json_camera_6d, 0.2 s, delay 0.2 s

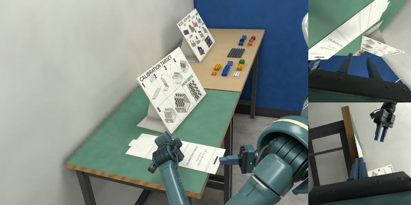R 272 233 1267, -100 8 6, -10 -87 -49, 2. L 72 152 1207, 19 -10 98, -58 -81 3, 42. Base. Camera 844, -10 -87 -48
{"right": {"position": [0.272, 0.233, 1.267], "rotation": [-0.010, 0.494, -0.869, -0.096, -0.866, -0.491], "gripper": 0.002}, "left": {"position": [0.072, 0.152, 1.207], "rotation": [-0.789, 0.576, 0.215, -0.584, -0.811, 0.029], "gripper": 0.042}, "base": [0.000, 0.000, 0.000]}

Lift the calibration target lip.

{"right": {"position": [0.272, 0.232, 1.266], "rotation": [-0.011, 0.495, -0.869, -0.099, -0.865, -0.491], "gripper": 0.001}, "left": {"position": [0.012, 0.154, 1.210], "rotation": [-0.222, 0.936, 0.273, -0.960, -0.258, 0.105], "gripper": 0.042}, "base": [0.000, 0.000, 0.000]}
